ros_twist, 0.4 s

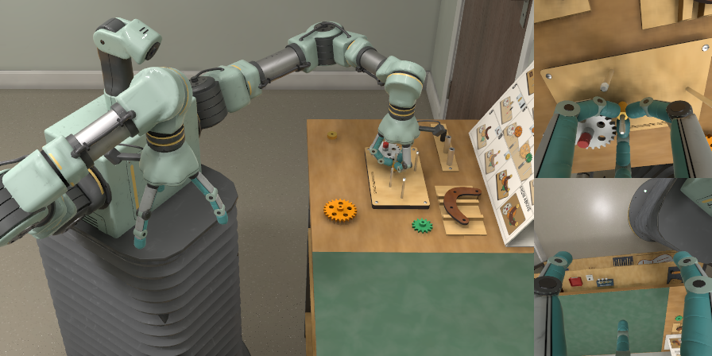R 333 -189 311, 0 0 -100, 0 100 0, 142, tips 0 -82 147, 71 41 147, -71 41 147. L 414 477 30, 0 0 -100, 82 -57 0, 9, tips 0 13 131, 11 -6 132, -11 -6 132. Base. Camera 1037 -872 1163, -47 63 -63, 81 59 -1

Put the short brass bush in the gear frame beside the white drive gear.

right_twist: {linear: {x: 0.000, y: 0.000, z: 0.000}, angular: {x: 0.00, y: 0.00, z: 0.00}}
right_gripper: {position: 0.142}
right_thumb: {thumb_x: 0.000, thumb_y: 0.000, thumb_z: 0.000}
right_index: {index_x: 0.000, index_y: 0.000, index_z: 0.000}
right_middle: {middle_x: 0.000, middle_y: 0.000, middle_z: 0.000}
left_twist: {linear: {x: 0.000, y: 0.000, z: -0.008}, angular: {x: 0.00, y: 0.00, z: 0.00}}
left_gripper: {position: 0.013}
left_thumb: {thumb_x: 0.000, thumb_y: 0.011, thumb_z: 0.005}
left_index: {index_x: 0.017, index_y: -0.010, index_z: 0.008}
left_middle: {middle_x: -0.018, middle_y: -0.009, middle_z: 0.008}
cmd_vel: {linear: {x: 0.000, y: 0.000}, angular: {z: 0.000}}
